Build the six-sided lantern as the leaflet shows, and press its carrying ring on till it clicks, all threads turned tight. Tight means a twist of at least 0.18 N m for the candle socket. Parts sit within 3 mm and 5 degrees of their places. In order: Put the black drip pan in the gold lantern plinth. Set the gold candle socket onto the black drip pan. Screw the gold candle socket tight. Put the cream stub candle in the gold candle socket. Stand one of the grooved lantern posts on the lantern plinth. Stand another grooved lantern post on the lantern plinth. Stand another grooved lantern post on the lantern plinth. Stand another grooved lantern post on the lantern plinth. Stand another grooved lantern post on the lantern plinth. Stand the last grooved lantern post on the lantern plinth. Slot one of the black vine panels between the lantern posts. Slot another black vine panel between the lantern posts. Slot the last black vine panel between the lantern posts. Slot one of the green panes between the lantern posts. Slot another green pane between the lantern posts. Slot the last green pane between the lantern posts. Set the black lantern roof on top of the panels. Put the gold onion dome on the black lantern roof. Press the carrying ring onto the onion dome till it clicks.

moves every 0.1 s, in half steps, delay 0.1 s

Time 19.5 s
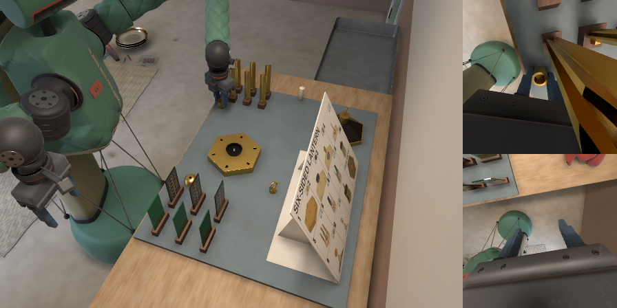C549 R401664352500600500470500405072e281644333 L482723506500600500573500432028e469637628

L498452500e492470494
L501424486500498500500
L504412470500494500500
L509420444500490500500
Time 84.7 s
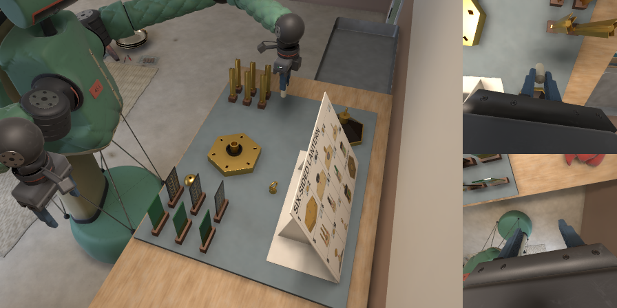C549 R401664352500600500470500405072e281644333 L535691486500600501548499588018e484651600

L430480426e511490444
L428478426e511490438
L430478428e509488438
L430478428e507484436
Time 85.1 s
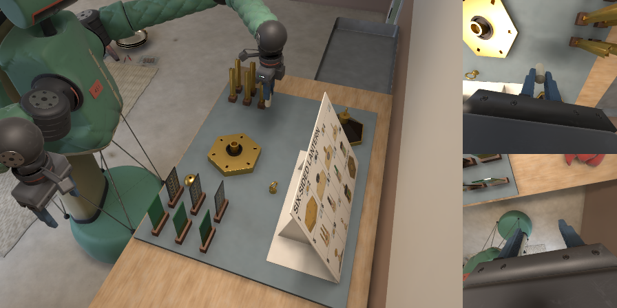C549 R401664352500600500470500405072e281644333 L522688472500600501548499588018e485649592

L432480428e507488432
L430480426e506488430
L432486428e504490430
L431496430e504496430
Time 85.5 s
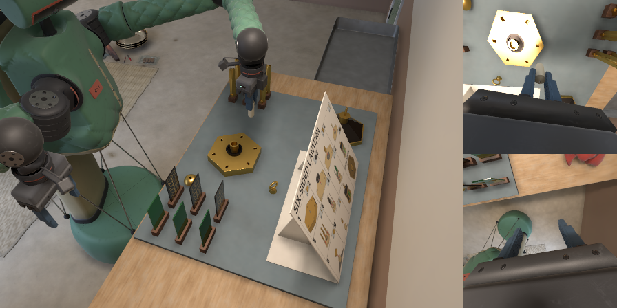C549 R401664352500600500470500405072e281644333 L505683453500600501548499588018e487644576

L443524443e505512442
L460552462e508530458
L479558481e507534474
L492544496
